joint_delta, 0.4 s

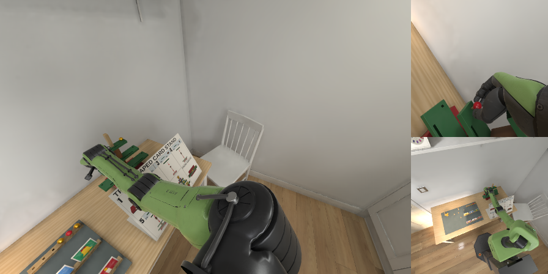R joints 54 2 44 -48 -23, 788 -197 176, 24 -27 -93, 94 29 16, 13, tips 15 32 124, 24 60 126, 6 60 125, -10 43 56. Torso joints 749. Base. Head -60 39. Camera 92 -74 736, 39 -68 -63, -87 -49 0

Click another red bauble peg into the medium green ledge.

R497499496502487488t503513496i499491497m500497499r500499500 B500500500 E500500
